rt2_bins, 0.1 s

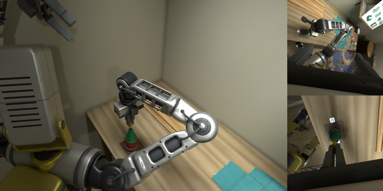R 296 -174 173, -1 0 -100, 78 -62 0, 6. L 226 -43 581, 1 -71 -70, -54 -60 59, 110. Base. Camera -180 -378 754, 73 22 -64, 29 -96 0

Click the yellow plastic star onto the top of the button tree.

0 128 128 125 128 128 128 255 128 128 128 128 128 128 0 128 128 128
